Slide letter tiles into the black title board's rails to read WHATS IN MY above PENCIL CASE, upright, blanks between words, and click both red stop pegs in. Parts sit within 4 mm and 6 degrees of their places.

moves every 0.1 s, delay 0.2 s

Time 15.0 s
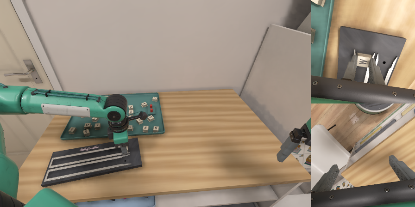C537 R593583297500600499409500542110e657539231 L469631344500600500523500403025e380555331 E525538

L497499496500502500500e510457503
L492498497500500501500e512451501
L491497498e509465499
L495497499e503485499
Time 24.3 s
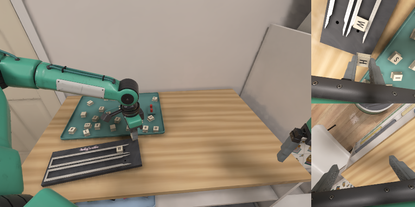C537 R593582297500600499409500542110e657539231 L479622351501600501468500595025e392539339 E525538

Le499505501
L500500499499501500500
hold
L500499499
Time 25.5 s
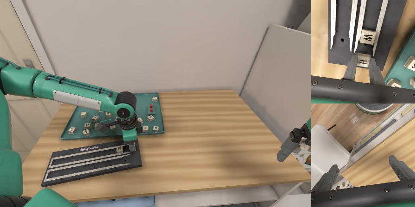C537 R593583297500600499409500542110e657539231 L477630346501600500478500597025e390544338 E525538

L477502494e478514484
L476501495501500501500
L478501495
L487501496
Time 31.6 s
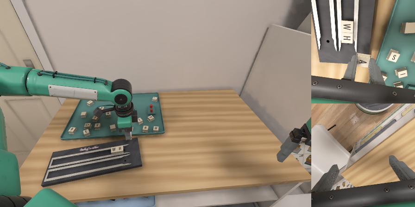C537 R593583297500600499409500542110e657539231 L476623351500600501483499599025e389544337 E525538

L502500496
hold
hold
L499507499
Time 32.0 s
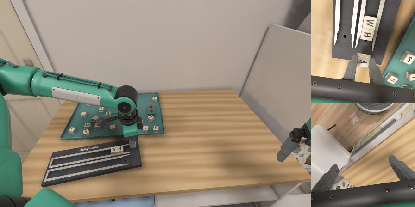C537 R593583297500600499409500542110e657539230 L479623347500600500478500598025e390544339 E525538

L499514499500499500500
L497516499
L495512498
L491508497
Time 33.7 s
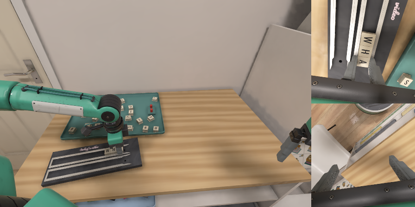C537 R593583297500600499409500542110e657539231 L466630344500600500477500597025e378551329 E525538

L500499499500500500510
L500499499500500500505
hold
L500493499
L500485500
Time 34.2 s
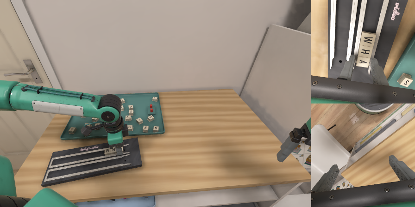C537 R593583297500600499409500542110e657539231 L466630344500600500477500597030e378551329 E525538

L499478508501495500500
L497476518500488500500
L495482535500478500500
L492492551500469500500
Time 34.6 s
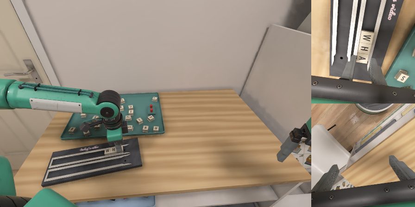C537 R593583297500600499409500542110e657539231 L466624346500600501472499596030e377549328 E525538

L490497560500463500500e511495510
L490499561500462500500e513494512
L490499561501462500500e516494514
L490499561501462500500e519495516
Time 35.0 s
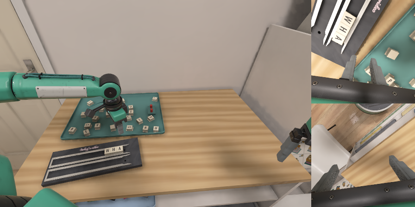C537 R593583297500600499409500542110e657539231 L462621368500600500433500574030e380548330 E525538

L490499561501462500500e521495517
L490499561501462500500e526497520
L490500562501462500500e529498521
L490500562501462500500e534499523
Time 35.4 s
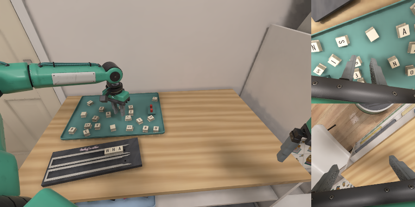C537 R593583297500600499409500542110e657539230 L458621393500600500404500528030e388546337 E525538

L490501562501461500500
L491502560501462500500
L493503549501469500500
L495504534501479500500
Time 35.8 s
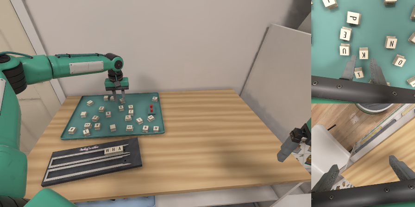C537 R593582297500600499409500542110e657539230 L453621420500600499404500473030e403546346 E525538

L497502518501489500500
L498500505501496501500
hold
hold
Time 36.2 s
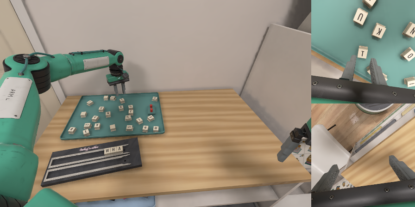C537 R593582296500600499409500542110e657539230 L451622432501600500414500448030e410549350 E525538

L501506499
L501513499
L500520498e506507503
L500522498
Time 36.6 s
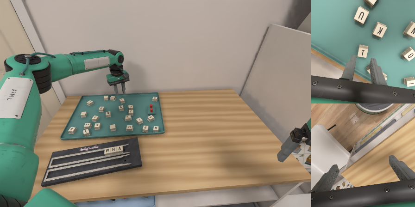C537 R593582297500600499409500542110e657539230 L451624432500600500414500448030e411550351 E525538

L500518498
L501512498
L500505499
hold
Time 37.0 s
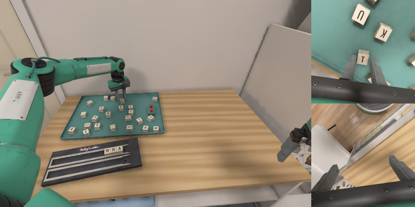C537 R593583297500600499409500542110e657539230 L451632432500600500414500448030e412553351 E525538

hold
hold
hold
L500499499500500500470
hold
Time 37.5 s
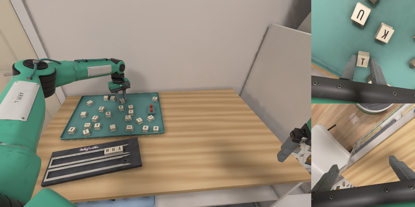C537 R593583297500600499409500542110e657539230 L451633432500600500414500448030e412553351 E525538

hold
hold
L501497498
L500487498
L500476498500501500500
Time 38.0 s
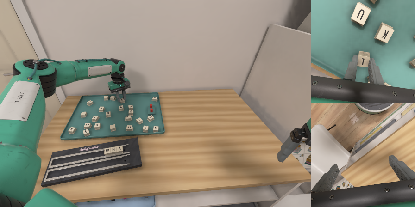C537 R593583297500600499409500542110e657539230 L451633432500600500414500448023e412553351 E525538

L502470492500508500500
L505473483500517500500
L508482472500530500500e483488491
L511491463500542500500e479490488
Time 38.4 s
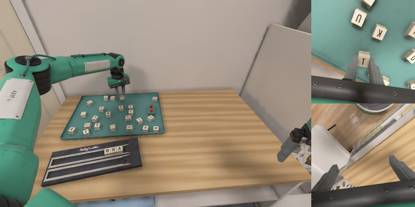C537 R593583297500600499409500542110e657539230 L452623429500600500409500459023e408549349 E525538

L513497458500548500500
L513498457500549500500
L513499457499548500500
L513500457499548501500e486498491
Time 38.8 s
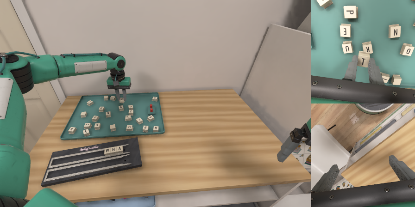C537 R593582297500600499409500542110e657539230 L458621411500600501405500530023e398546344 E525538

L514499457500548501500
L514498457500549500500
L513500456499549500500
L513500457499549500500e493500495
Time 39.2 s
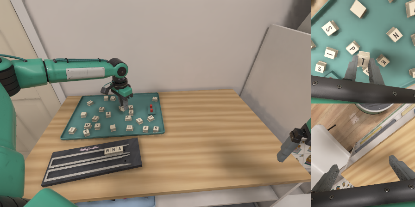C537 R593583297500600499409500542110e657539230 L463621396500600501440499580023e391546339 E525538

L513500458500549501500e495498496
L514499458500549500500e496500497
L514499457499548500500e497501498
L513499457499548500500e499499499
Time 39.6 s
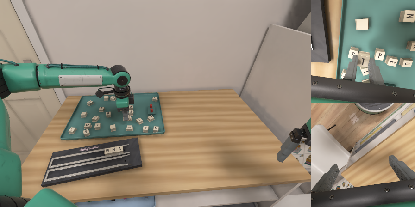C537 R593583297500600499409500542110e657539230 L469621379500600501506499600023e388547337 E525538

L513500457500548501500e501500501
L513500458500548500500e503500502
L514502457500549500500e506499504
L513503459500547500500e508499505
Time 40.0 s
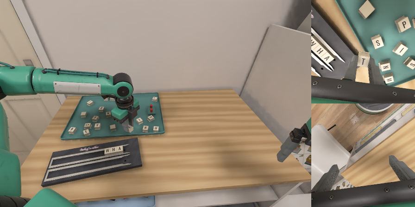C537 R593583297500600499409500542110e657539230 L474622361500600501569500572023e387547337 E525538

L510503467500537500500
L506502479499524500500
L503501489499512500500
L501501496500504500500
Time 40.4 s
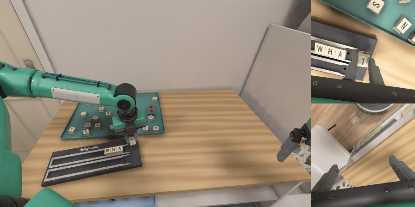C537 R593583297500600499409500542110e657539231 L479623347500600500597500524023e389546338 E525538

hold
hold
L499506498
L498514498
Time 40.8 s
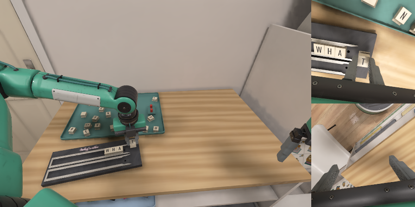C537 R593583297500600499409500542110e657539231 L479624347500600500597500523023e389547338 E525538

L497516498
L495513498
L491508497
L487504496
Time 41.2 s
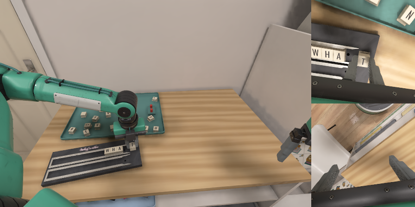C537 R593583297500600499409500542110e657539230 L478629346500600500597500523023e389549338 E525538

L482502495
L477502494
L476502494
L478501495
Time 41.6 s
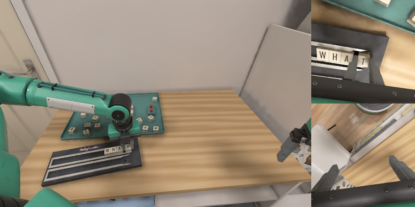C537 R593583297500600499409500542110e657539231 L470630345500600500597500523023e382551334 E525538

L486501497
L494501498
hold
hold
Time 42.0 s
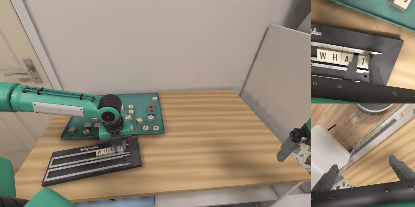C537 R593583297500600499409500542110e657539231 L466630344500600500597500523023e377552329 E525538

L500499499
hold
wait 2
L500499499500500500510
L500499499500500500509
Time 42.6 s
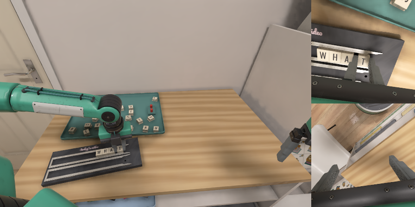C537 R593583297500600499409500542110e657539231 L466630344500600500597500523023e377552329 E525538

hold
L500494499
L499486500
L500479507500502500500
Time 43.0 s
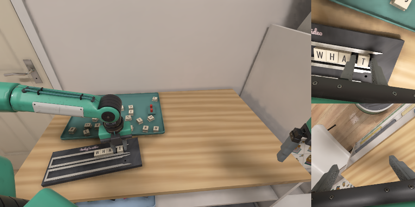C537 R593583297500600499409500542110e657539231 L466630344500600500597500523032e377552329 E525538

L502477516500504500500
L505484532500507500500
L507494546500509500500
L508500555500511500500e522493519
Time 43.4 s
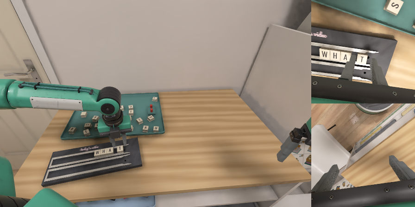C537 R593583297500600499409500542110e657539231 L467622349500600500598500519032e378550329 E525538

L508501556500512500500e524492520
L507501544501510500500
L505501530501507500500
L502501516
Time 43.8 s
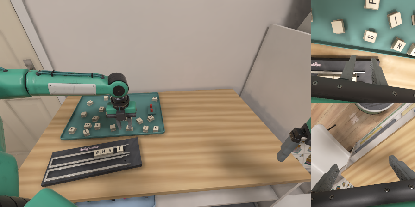C537 R593583297500600499409500542110e657539230 L470622371500600499600500503032e387548336 E525538

hold
hold
hold
L500499499500492500500
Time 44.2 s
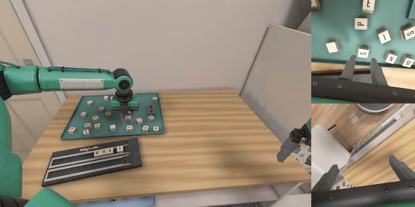C537 R593583297500600499409500542110e657539230 L470623377500600500600500499032e388548338 E525538

L500499499500483500500
L500499499500469500500
L499499499501457500500e502498501
L499499499500451500500
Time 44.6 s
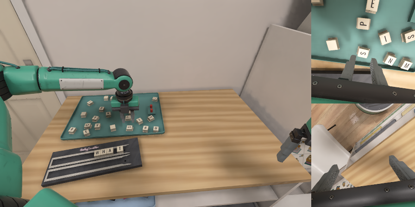C537 R593583297500600499409500542110e657539230 L470623377500600500599500515032e388548338 E525538

L500499499500450500500
L501499499500450500500e503498502
L500499499500450500500
L500499499500451500500
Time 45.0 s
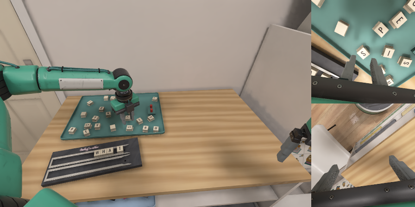C537 R593583297500600499409500542110e657539230 L470623377500600500566500576032e389548338 E525538

L500499499500451500500e501499501
L500499499500451500500
L500499499500450500500e501498501
L500500498500450500500
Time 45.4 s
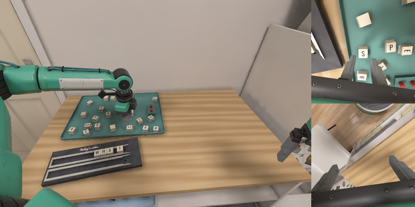C537 R593583297500600499409500542110e657539230 L470622377500600500492500600032e389547338 E525538

L500499499501450500500e502497501
L500499499500451500500
L500498499500451499500
L500499499500450499500e502498501
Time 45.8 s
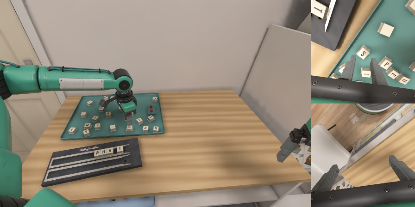C537 R593583297500600499409500542110e657539230 L470622377500600500428500569032e389547338 E525538

L500499499500452500500
L500498499500462500500
L500499498500475500500
L500499498500487500500
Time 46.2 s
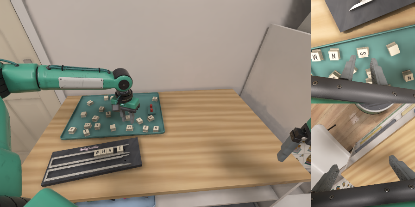C537 R593582297500600499409500542110e657539230 L471622377500600500401500516032e389546338 E525538

L500499499
hold
hold
L500506499
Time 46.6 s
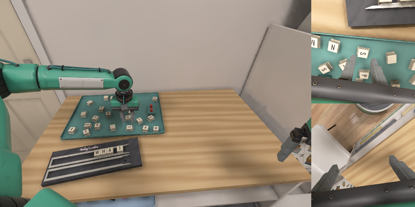C537 R593582297500600499409500542110e657539230 L470622377500600500400500499032e389546338 E525538

L500513499
L500520499500501500500
L500522499
L500518499
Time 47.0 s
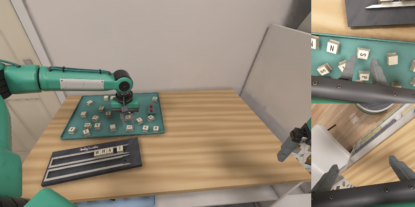C537 R593582297500600499409500542110e657539230 L470626377500600500400500500032e389548339 E525538

L500512499e504500503
L500505499
hold
L500499499
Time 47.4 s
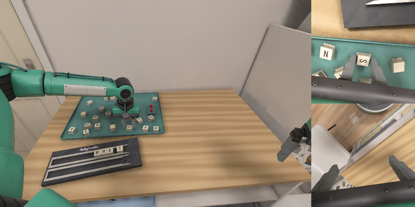C537 R593582297500600499409500542110e657539230 L471633377500600500400500500032e391549339 E525538

hold
L500499499500500500468
hold
hold
hold
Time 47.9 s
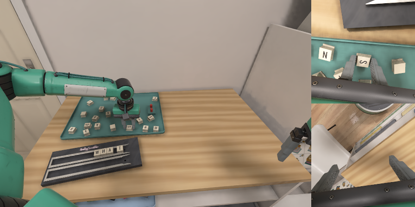C537 R593582297500600499409500542110e657539230 L471633377500600500400500500025e391549340 E525538

L500497499
L500488499
L500477498501501500500
L501471493501508500500
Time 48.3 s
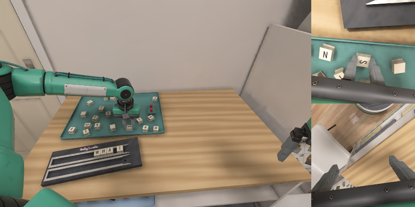C537 R593582297500600499409500542110e657539230 L471630377500600500400500501025e390548339 E525538

L503473485500517500500
L506482475499531500500
L509492467500542501500e501496500
L511498462500547500500e502498501
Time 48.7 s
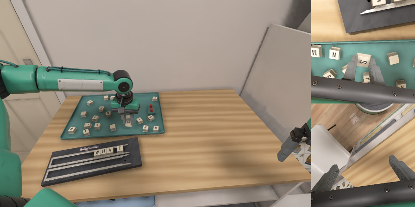C537 R593582297500600499409500542110e657539231 L472621371500600500403500525025e388546337 E525538

L511500461500548500500e501498501
L510503460499549500500e502500502
L510503463500547500500e506499504
L508503470500537501500
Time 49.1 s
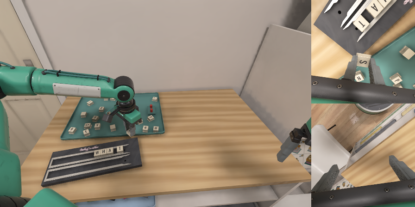C537 R593583297500600499409500542110e657539231 L477622354500600500449500586025e388546337 E525538

L505502480500525501500
L502501490500512500500
hold
hold
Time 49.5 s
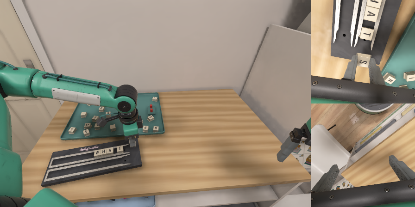C537 R593583297500600499409500542110e657539231 L479623347500600501477499597025e389546338 E525538

L500499499
L500500499500500500500
L500507499
L499513498
L497515498
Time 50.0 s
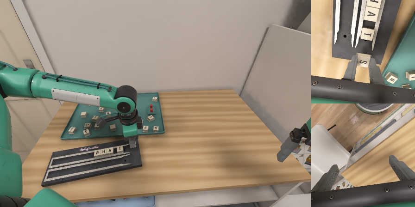C537 R593583297500600499409500542110e657539231 L479624347500600500477500597025e389547338 E525538

L495512498
L491508497
L487504496
L482501495
